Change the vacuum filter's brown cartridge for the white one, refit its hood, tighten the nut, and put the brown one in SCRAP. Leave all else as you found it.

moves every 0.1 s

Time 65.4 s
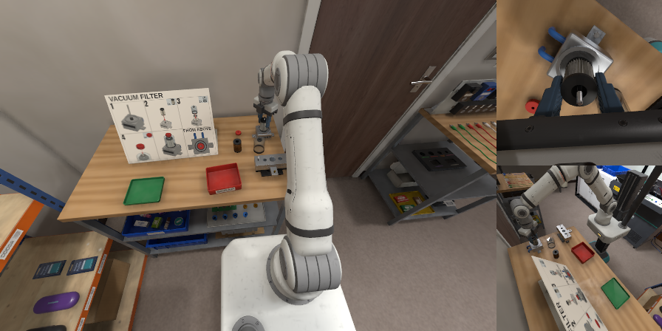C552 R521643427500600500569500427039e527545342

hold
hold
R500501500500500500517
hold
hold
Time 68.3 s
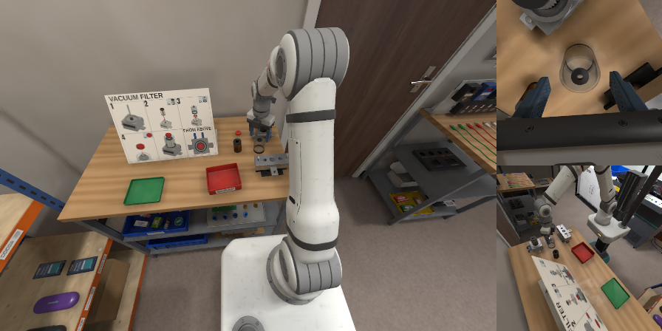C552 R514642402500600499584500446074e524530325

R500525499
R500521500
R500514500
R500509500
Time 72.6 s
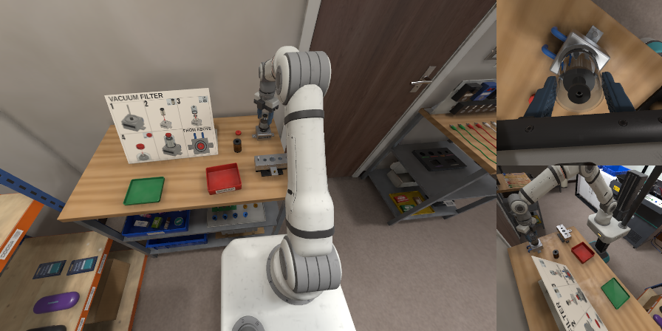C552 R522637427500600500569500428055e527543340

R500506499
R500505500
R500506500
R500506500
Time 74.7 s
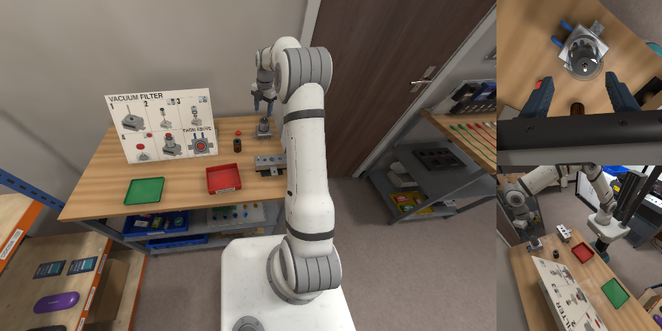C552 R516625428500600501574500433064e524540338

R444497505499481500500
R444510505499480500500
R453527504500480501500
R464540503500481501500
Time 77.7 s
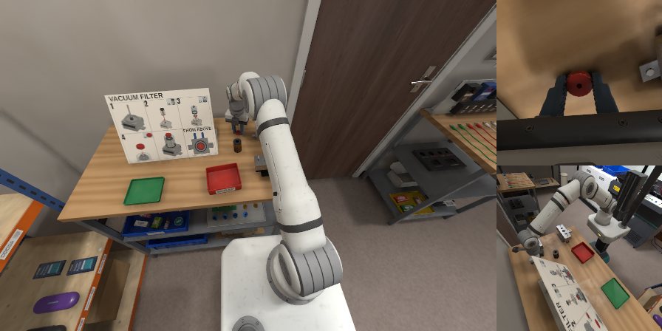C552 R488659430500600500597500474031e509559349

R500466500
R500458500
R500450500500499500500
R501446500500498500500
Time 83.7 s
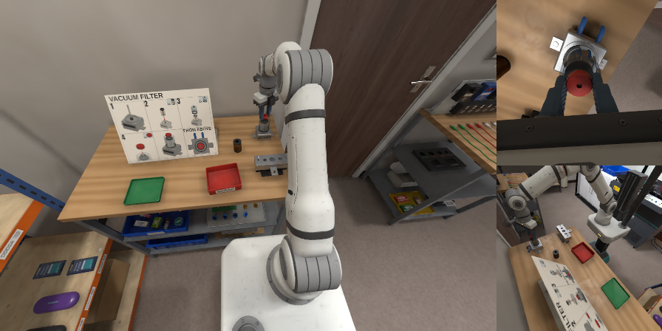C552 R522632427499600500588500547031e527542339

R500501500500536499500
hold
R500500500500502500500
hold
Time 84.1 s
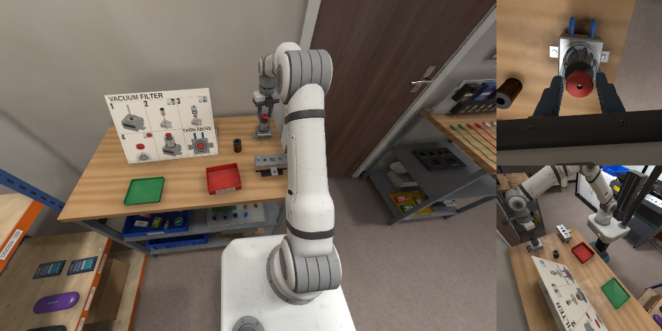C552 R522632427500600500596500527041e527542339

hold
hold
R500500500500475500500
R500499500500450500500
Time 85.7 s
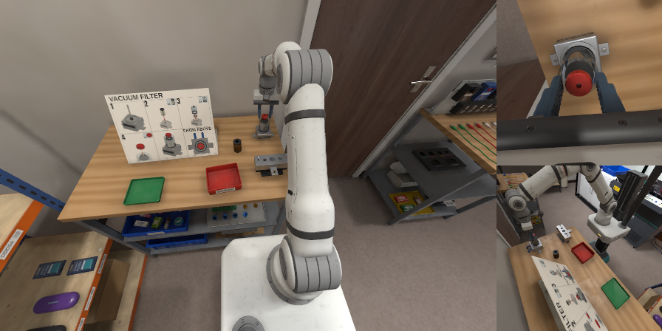C552 R522632427500600500400500492041e527542339

R500500500500440500500
R500499500499439500500
R500500500499439500500
R501500500500440501500
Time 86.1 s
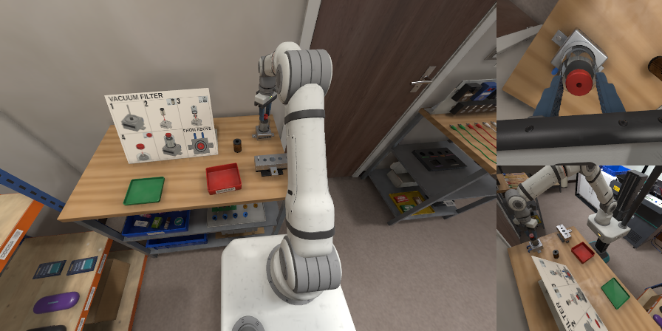C552 R522632427500600500445500417041e527542339

R501499499500440501500
R500499500500440500500
R499500500500440500500
R500500500500444500480
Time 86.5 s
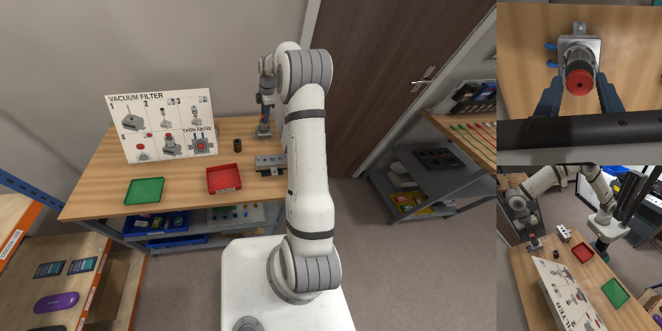C552 R522632427500600500530500405041e527542339

R501499500500465500500
hold
R500500500500498500500
hold
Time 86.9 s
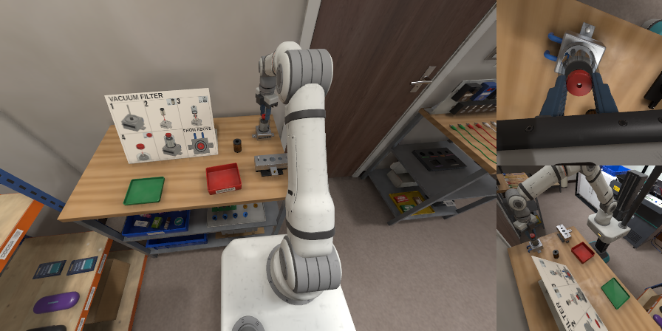C552 R522632427500600500550500413030e527541339

hold
R500500500500505500500
R500500500500525500500
R500500500500547500500
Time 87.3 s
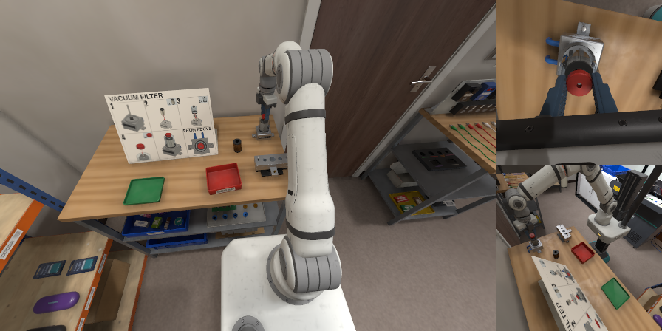C552 R522632427500600500526500403030e527541339

R500500500500558500500
R500501500500560500500
R500501500500560499500
R500501500500560499500
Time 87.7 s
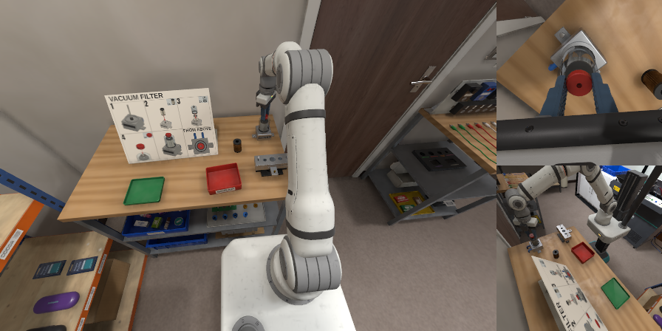C552 R522632427500600499441500419030e527542339

R500501500501560499500
R500501500501560499500
R500501500501560499500
R500501500500561499500
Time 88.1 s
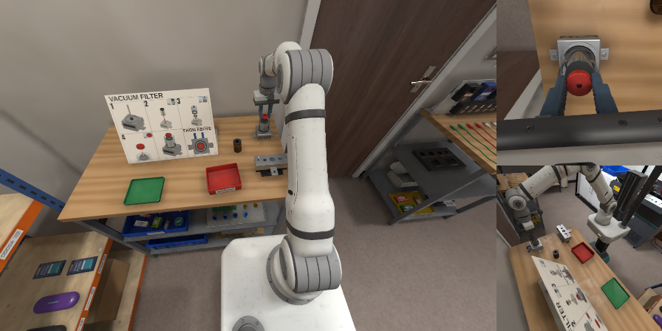C552 R522632427500600500400500496030e527542339

R500501500500561499500
R500501500500560499500
R500501500500560499500
R500501500500560499500
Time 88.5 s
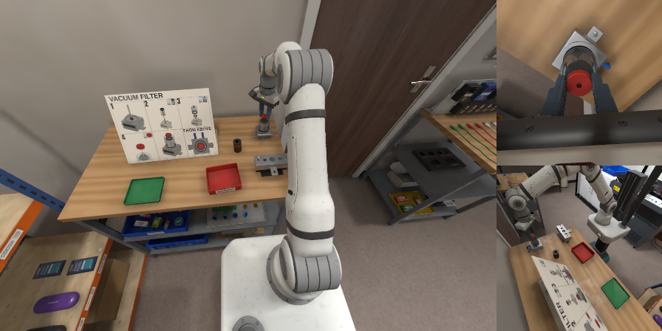C552 R522632427499600500435500576030e527542339

R500501500500560499500
R500501500500560499500
R500501500500560499500
R500501500500560499500
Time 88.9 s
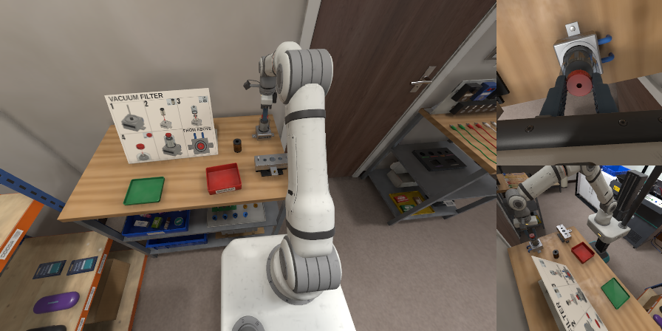C552 R522632427500600500519500598030e527542339

R500501500500560499500
R500501500500560500500
R500501500501560500500
R500501500500556499510
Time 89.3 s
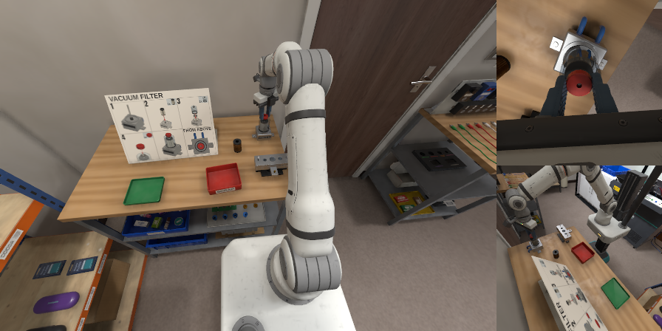C552 R522632427499600500588500547030e527542339

R500501500500535499500
R500501500500513499500
hold
hold
hold
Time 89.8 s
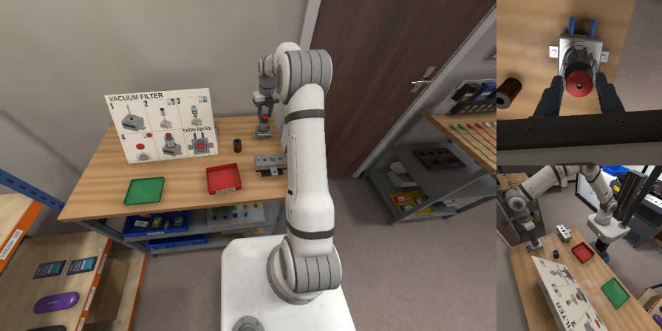C552 R522632427500600500596500528040e527542339

hold
R500499499500475500500
R500499499500450501500
R500499500500441501500
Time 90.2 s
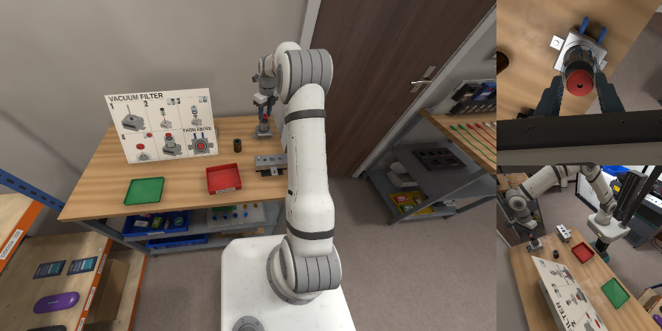C552 R522632427500600500573500569040e527542339

R501500500500440500500
R500500500500440500500
R500500500499440501500
R500500500499440501500
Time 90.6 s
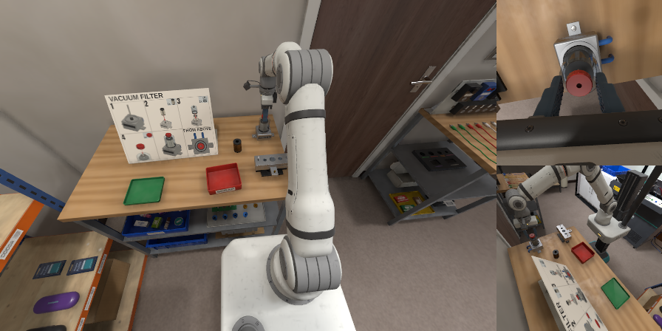C552 R522632427500600500492500600040e527542339

R500500500500440500500
R500499499500440500500
R500499499500440500500
R500500500499440500500
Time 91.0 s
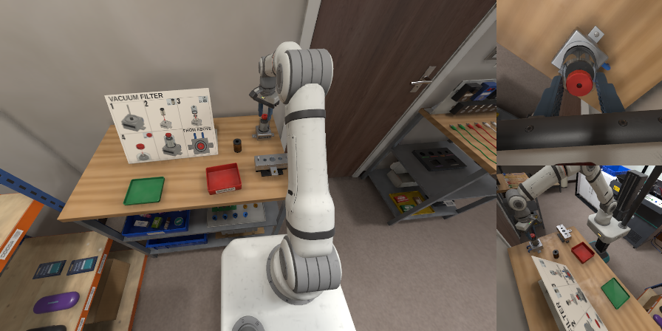C552 R522632427500600500417500556040e527541339

R500500500499440500500
R500500500500440501500
R500500500500440501500
R500499500500440500500
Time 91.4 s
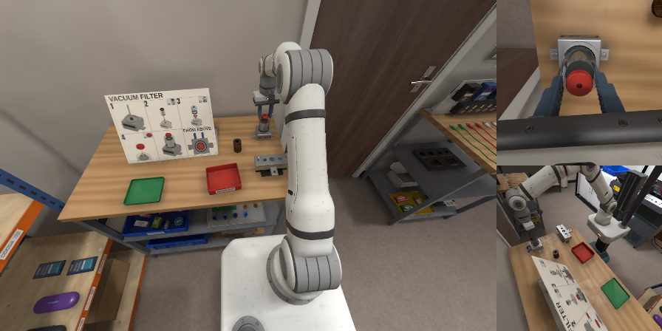C552 R522632427500600500405500470040e527542339

R500500500500439500500
R500500500499439500500
R500500500499440500500
R500500500500440500500
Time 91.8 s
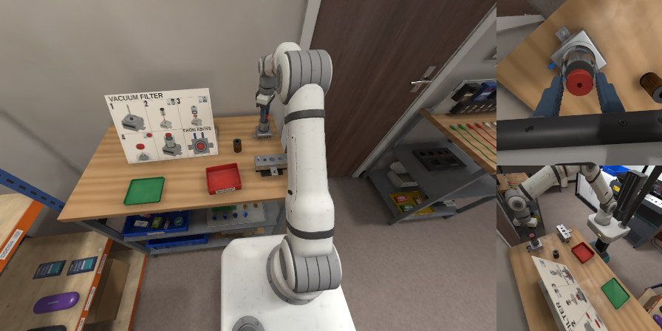C552 R522632427500600499465499406040e527542339

R500499499500440500500
R500499499500440500500
R500500500500444500481
R501500500500465500500
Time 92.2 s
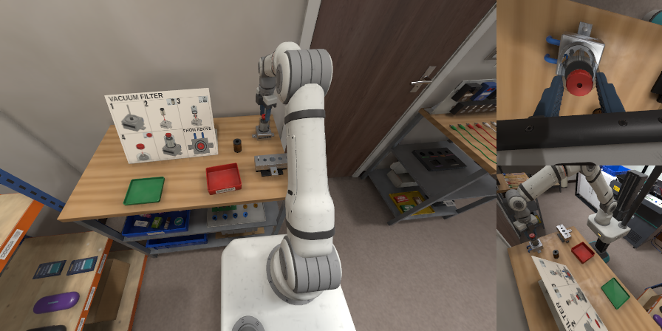C552 R522632427501600500546500411039e527542339

hold
R500500500500498500500
hold
hold
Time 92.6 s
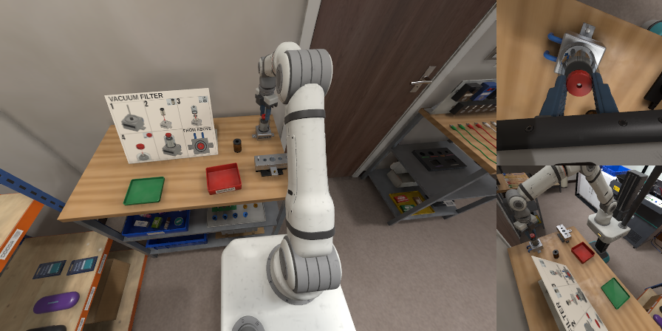C552 R522632427501600500550500413031e527542339

R500500500500505500500
R500500500500525500500
R500500500500547500500
R500500500500558500500
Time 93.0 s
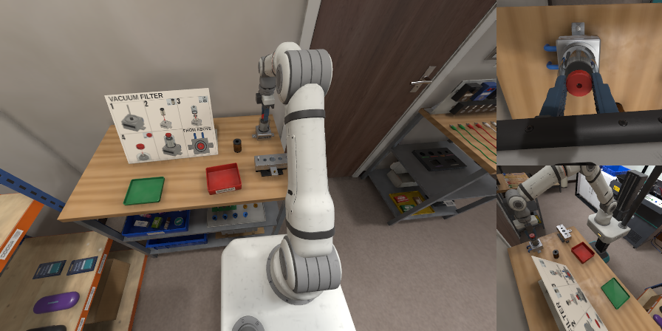C552 R522632427500600500516500401031e527542339

R500500500501560500500
R500500500501560500500
R500500500500560500500
R500500500501560499500
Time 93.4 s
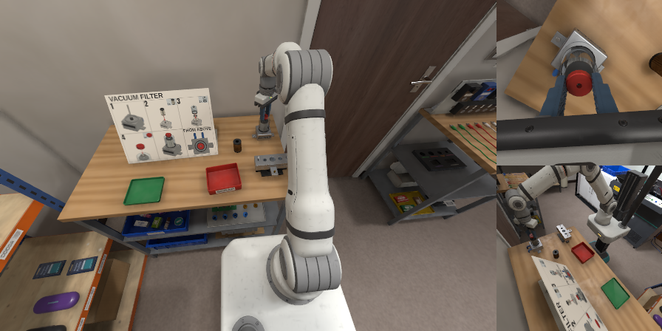C552 R522632427500600500425499434031e527542339

R500500500501560499500
R500500500500560499500
R500500500500560499500
R500500500501561499500
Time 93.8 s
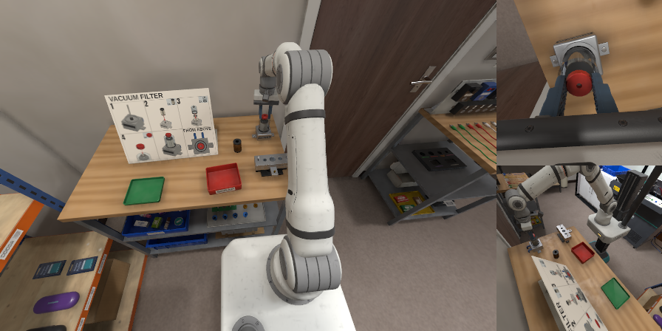C552 R522632427499600499402500518031e527542339

R500500500501561499500
R500500500500560499500
R500500500500560499500
R500500500500560499500
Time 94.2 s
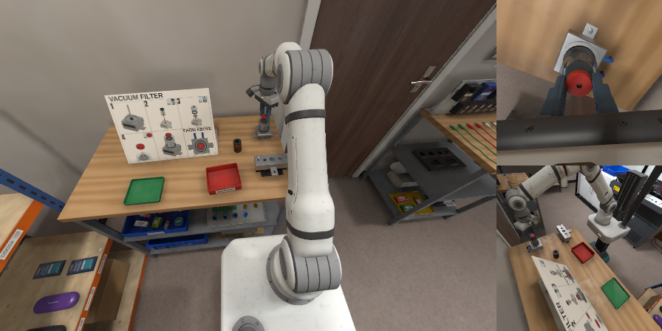C552 R522632427499600500453500588031e527542339

R500500500500560499500
R500500500500560499500
R500500500500560499500
R500500500500560500500
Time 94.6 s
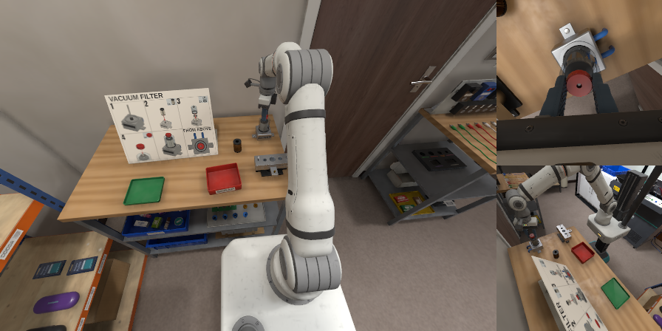C552 R522632427500600500540500592031e527542339

R500500500500560500500
R500500500500560499500
R500500500500556499510
R500500500501536499500
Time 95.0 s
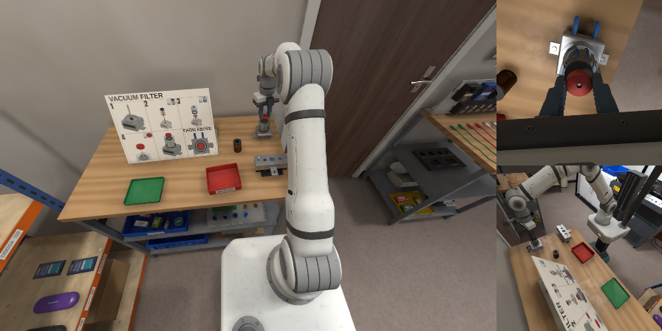C552 R522632427500600500595500533036e527542339

hold
R500499500500502500500
hold
hold
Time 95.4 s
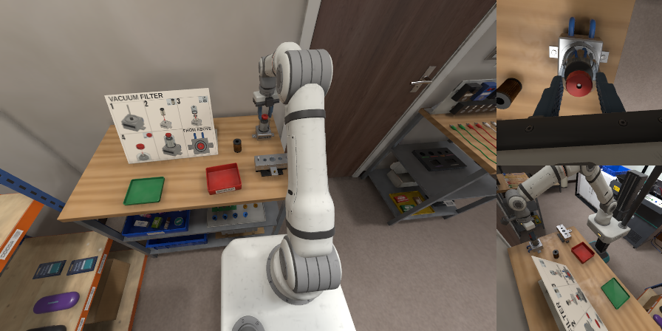C552 R522632427500600500596500528041e527542339

R500500499
hold
hold
R500500500500475500500
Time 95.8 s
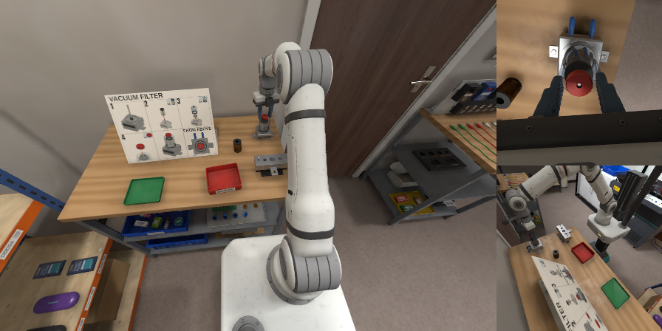C552 R522632427500600500595500532041e527542339

R500500500500450500500
R500500500500440500500
R500499500500440501500
R500499500499440501500
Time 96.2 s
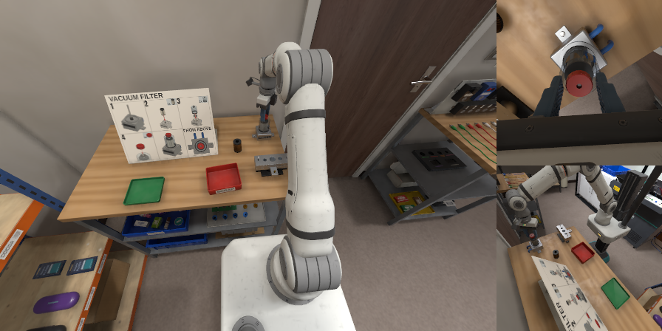C552 R522632427500600500546500589041e527542339

R500500500500440500500
R500500500500440500500
R500499499500440500500
R500500500499440500500
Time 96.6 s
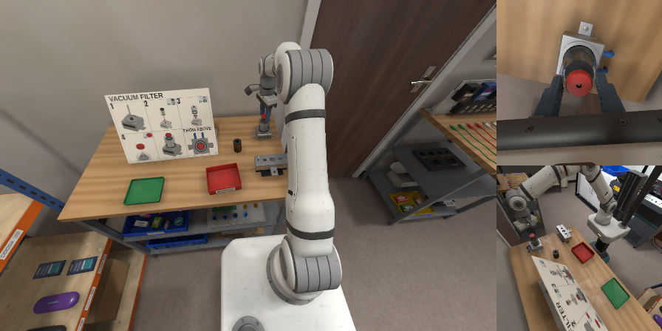C552 R522632427500600500449500586041e527542339

R500500500499440500500
R500500500499440500500
R500499499500440501500
R500500499500440501500
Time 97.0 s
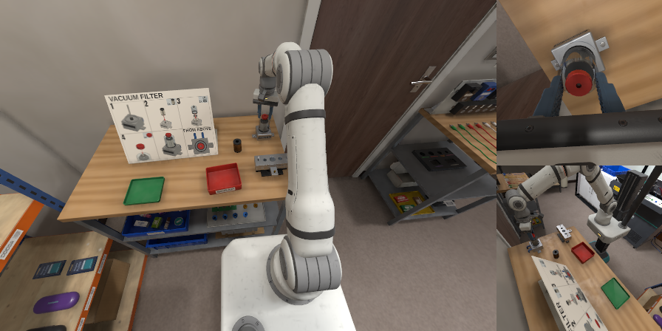C552 R522632427500600500403500525041e527542339

R500500500500440500500
R500500500500440500500
R500500500499440500500
R501499500499440500500
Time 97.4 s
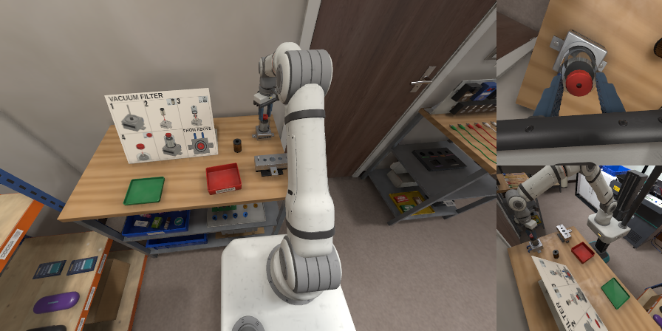C552 R522632427500600499428500431041e527542339

R500500500500440500500
R500500499500440500500
R500499499500440500500
R500499500500440501500
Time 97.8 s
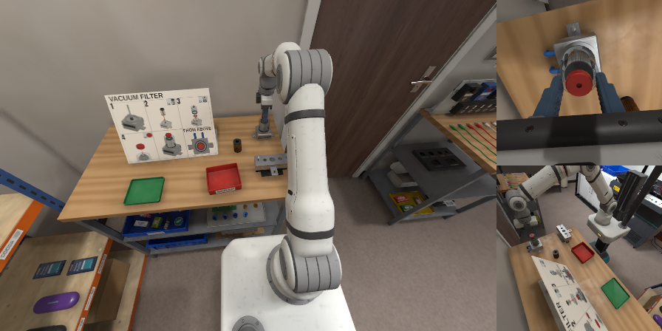C552 R522632427500600500509500400041e527542339

R500500500500444501480
R500500500500465500500
R500500500500487500500
hold
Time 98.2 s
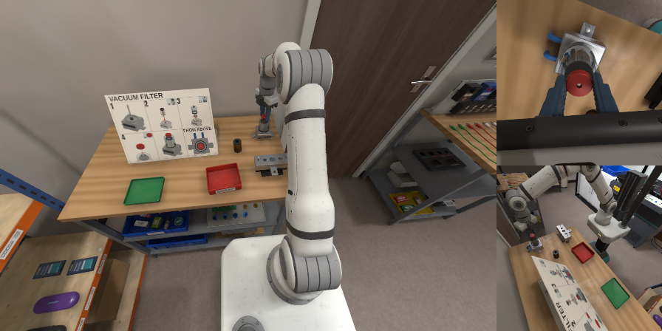C552 R522632427500600500550500413031e527542339

R500500500500504500500
R500500500500525500500
R500500500500548500500
R500500500500558499500
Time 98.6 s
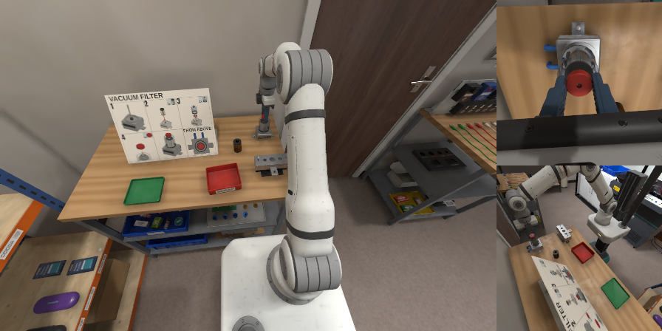C552 R522632427500600500504500400031e527542339

R500500500500560499500
R500500500500560499500
R500500500500560499500
R500500500501560499500
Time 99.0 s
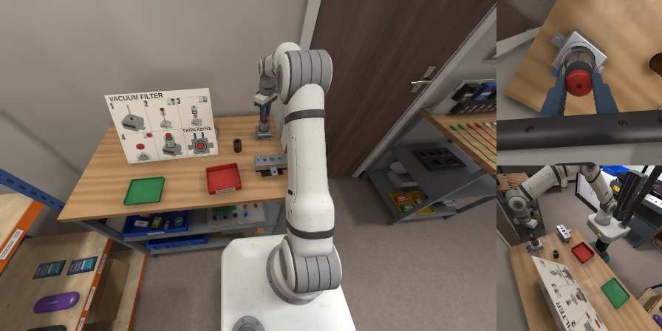C552 R522633427500600499425500434031e527542339

R500500500501560499500
R500500500501560499500
R500500500501560499500
R500500500501560499500
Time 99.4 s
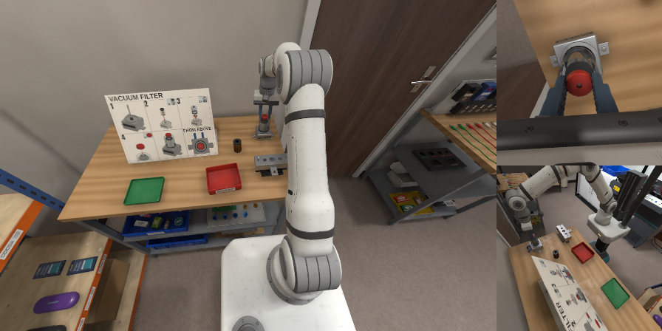C552 R522633427499600500402499518031e527542339

R500500500500561499500
R500500500500561499500
R500500500500560499500
R500500500500560499500
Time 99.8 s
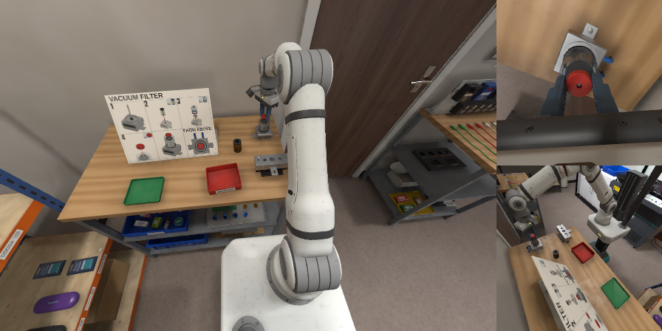C552 R522633427499600500453500588031e527542339

R500500500500560499500
R500500500500560499500
R500500500500560499500
R500500500500560499500
